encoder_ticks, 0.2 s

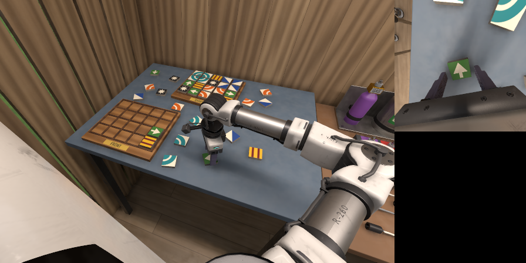R joints 24 91 -96 112 -92 84 -46, 629 246 33, 1 0 -100, 71 71 0, 64. Torso joints 633. Base. Head 34 46. Camera 237 45 605, 58 38 -72, 55 -83 0
2316,3079,957,3325,1001,3008,1524,64,633,0,0,2048,2430,2570

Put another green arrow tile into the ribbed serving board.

2315,3078,957,3325,1000,3007,1525,64,633,0,0,2048,2430,2570
